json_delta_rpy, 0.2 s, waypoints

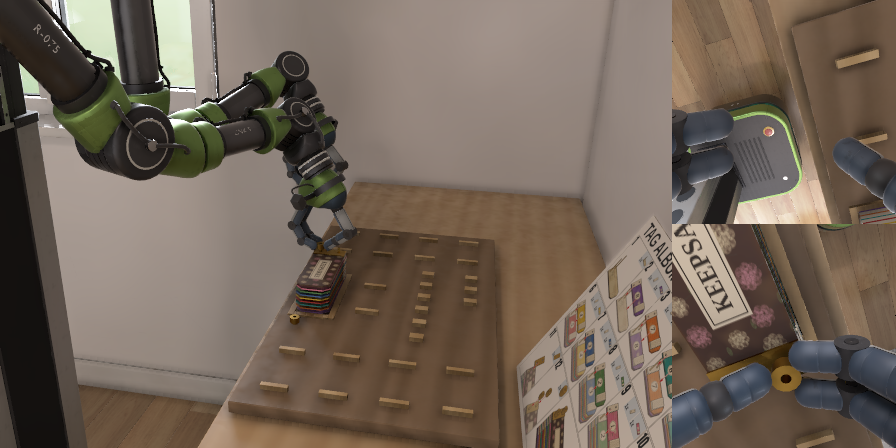R 380 269 80, -2 0 -100, -96 28 2, 10, tips 0 -15 128, 12 11 129, -12 13 130. L 318 482 132, 0 0 -100, 93 -36 0, 53, tips 0 36 133, 12 -35 134, -12 -35 134. Base. Camera 638 -836 583, -19 91 -37, 98 21 1

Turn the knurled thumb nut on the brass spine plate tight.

{"right": {"position": {"x": 1.6, "y": 0.9, "z": 0.5}, "rotation": {"roll": 0.0, "pitch": -0.8, "yaw": 59.9}, "thumb": {"thumb_x": 0.0, "thumb_y": 0.6, "thumb_z": 0.0}, "index": {"index_x": 0.0, "index_y": -0.6, "index_z": -0.2}, "middle": {"middle_x": 0.0, "middle_y": -0.2, "middle_z": -0.1}}, "left": {"position": {"x": 1.1, "y": 1.0, "z": -0.1}, "rotation": {"roll": 0.0, "pitch": 0.0, "yaw": -0.5}, "thumb": {"thumb_x": 0.0, "thumb_y": 0.0, "thumb_z": 0.1}, "index": {"index_x": 0.0, "index_y": -0.1, "index_z": -0.1}, "middle": {"middle_x": 0.0, "middle_y": -0.1, "middle_z": -0.1}}, "base": {"forward": 0.0, "left": 0.1, "turn_left": 0.0}}
